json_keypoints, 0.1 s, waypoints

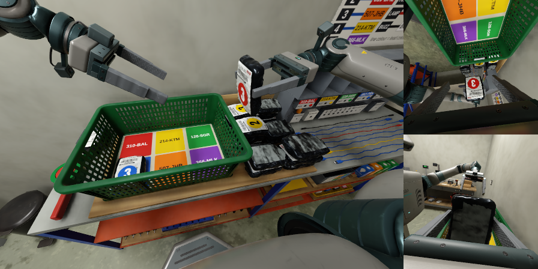R 466 -282 411, 11 97 -23, 99 -11 1, 116. L 493 -33 429, -10 -80 -59, 99 -12 0, 128. Base. Head -18 46. Camera 131 -27 595, 66 -22 -72, -31 -95 0
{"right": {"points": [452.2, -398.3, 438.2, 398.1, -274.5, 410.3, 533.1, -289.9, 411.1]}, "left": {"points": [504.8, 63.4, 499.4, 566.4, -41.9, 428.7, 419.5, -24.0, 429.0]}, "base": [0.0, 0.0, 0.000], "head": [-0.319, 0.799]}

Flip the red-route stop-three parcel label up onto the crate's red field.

{"right": {"points": [473.9, -377.3, 439.2, 425.4, -251.7, 454.1, 550.4, -266.5, 454.3]}, "left": {"points": [517.6, -23.3, 506.8, 578.4, -141.1, 458.8, 431.4, -124.0, 458.6]}, "base": [0.1, 0.4, 0.001], "head": [-0.316, 0.800]}
